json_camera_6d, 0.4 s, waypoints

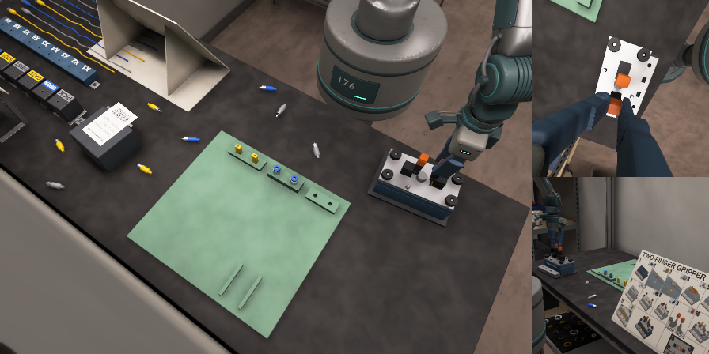R 374 -32 774, 2 47 88, 45 -79 41, 17. Base. Camera 810, -1 -49 -87
{"arm": {"position": [0.374, -0.032, 0.774], "rotation": [-0.892, -0.392, 0.227, 0.452, -0.791, 0.411], "gripper": 0.017}, "base": [0.000, 0.000, 0.000]}

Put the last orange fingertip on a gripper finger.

{"arm": {"position": [0.374, -0.029, 0.778], "rotation": [-0.892, -0.390, 0.229, 0.452, -0.791, 0.413], "gripper": 0.009}, "base": [0.000, 0.000, 0.000]}
